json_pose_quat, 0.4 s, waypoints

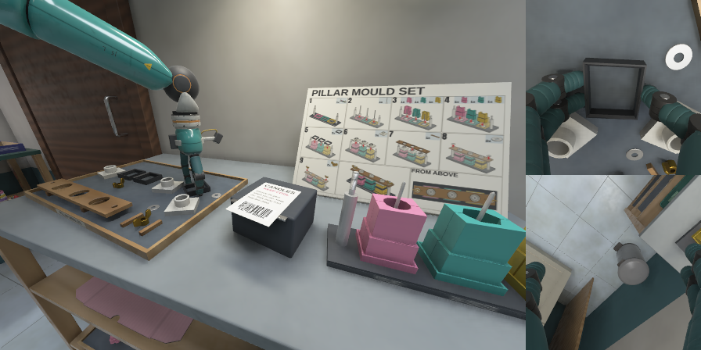R 331 -336 316, 0 0 -100, 42 91 0, 126, tips 0 -75 146, 12 74 147, -12 74 147. L 385 463 25, -1 0 -100, -29 -96 0, 49, tips 0 33 146, 12 -33 147, -12 -33 147. Base. Head 40 22. Camera 179 60 221, 71 60 -37, 64 -76 0
{"right": {"position": [0.331, -0.336, 0.316], "rotation": [0.000, 0.216, 0.976, 0.000], "gripper": 0.126, "thumb": [0.000, -0.075, 0.146], "index": [0.012, 0.074, 0.147], "middle": [-0.012, 0.074, 0.147]}, "left": {"position": [0.385, 0.463, 0.025], "rotation": [0.000, -0.989, 0.145, 0.004], "gripper": 0.049, "thumb": [0.000, 0.033, 0.146], "index": [0.012, -0.033, 0.147], "middle": [-0.012, -0.033, 0.147]}, "base": [0.000, 0.000, 0.000], "head": [0.700, 0.382]}

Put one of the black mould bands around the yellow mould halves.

{"right": {"position": [0.332, -0.336, 0.316], "rotation": [0.000, 0.214, 0.977, 0.003]}, "left": {"position": [0.397, 0.434, 0.075], "rotation": [0.000, -0.990, 0.140, 0.002], "gripper": 0.034, "thumb": [0.000, 0.023, 0.144], "index": [0.012, -0.025, 0.146], "middle": [-0.012, -0.025, 0.146]}}
